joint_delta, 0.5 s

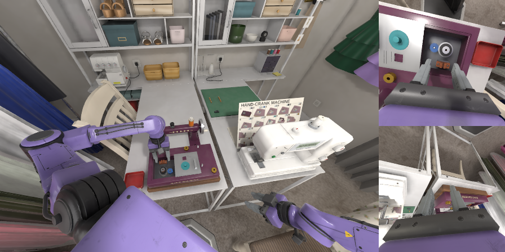R joints 133 41 16 137 52 4 -148, 362 -114 122, 16 56 -81, -96 28 0, 40. L joints 141 98 23 129 -59 -102 106, 317 328 122, -19 -17 -97, -65 76 -1, 52. Torso joints 764. Base. Camera 117 43 719, 58 35 -74, 52 -85 0

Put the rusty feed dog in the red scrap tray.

R499500501500500501500500 L492519511496505473503500 B500500500
